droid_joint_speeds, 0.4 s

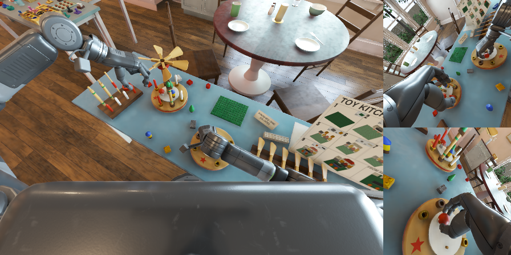R joints 14 24 -60 123 -6 -91 51, 307 -60 87, -3 -11 -99, 98 17 -5, 27, tips 14 23 124, 24 65 125, 6 65 125, -10 41 61, -22 40 55. L joints 71 61 -62 110 97 -68 -20, 430 201 333, 0 -1 -100, -43 90 0, 38, tips 15 -20 124, 24 -74 126, 6 -73 125, -10 -40 66, -21 -39 59. Torso joints 371. Base. Head 0 62. Camera 55 2 704, 47 0 -88, 0 -100 0

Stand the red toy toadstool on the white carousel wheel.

[0.01, -0.01, 0.01, 0.01, 0.01, -0.03, -0.01, 0.65, -0.003, -0.019, 0.000, 0.001, 0.013, 0.000, 0.000, 0.015, 0.001, 0.000, 0.000, 0.003, 0.000, 0.000, 0.000, 0.00, 0.00, 0.00, 0.00, 0.00, 0.00, 0.00, 0.61, 0.000, 0.000, 0.000, 0.000, 0.000, 0.000, 0.000, 0.000, 0.000, 0.000, 0.000, 0.000, 0.000, 0.000, 0.000, 0.000, 0.000, 0.000, 0.000, 0.00, 0.00]
